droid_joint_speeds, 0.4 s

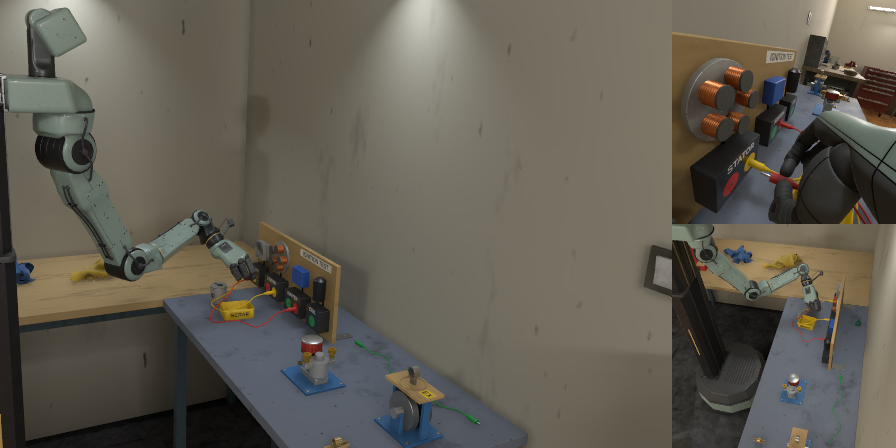R joints -31 24 83 -53 -100 111, 671 128 98, 45 -11 -88, 6 -99 16, 0, tips 22 42 129, 25 67 131, 8 54 76, -13 52 67. Torso joints 655. Base. Camera -208 -1762 830, 52 82 -24, 85 -52 7

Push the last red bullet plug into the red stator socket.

[0.03, 0.30, -0.76, 0.05, 0.07, 0.48, 1.00, 0.000, 0.000, 0.000, 0.000, 0.000, 0.000, 0.000, 0.000, 0.000, 0.000, 0.000, 0.000, 0.000, 0.000, 0.000, 0.000]
